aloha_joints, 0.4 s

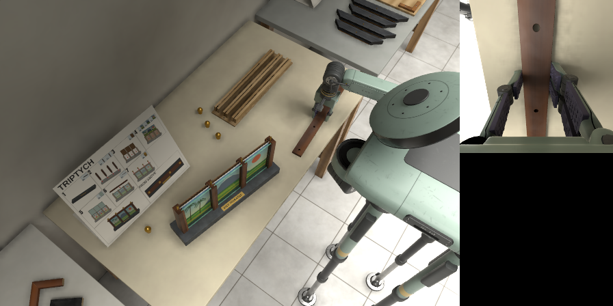R joints 115 96 -77 130 -78 96 -78, 456 -277 19, -1 -1 -100, 100 7 -1, 39. Torso joints 607. Base. Camera 154 764 1360, 32 -42 -85, -80 -60 0
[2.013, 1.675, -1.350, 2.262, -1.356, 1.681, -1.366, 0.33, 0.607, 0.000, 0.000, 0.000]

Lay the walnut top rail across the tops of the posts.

[1.981, 1.706, -1.308, 2.239, -1.307, 1.698, -1.328, 0.24, 0.607, 0.000, 0.000, 0.000]
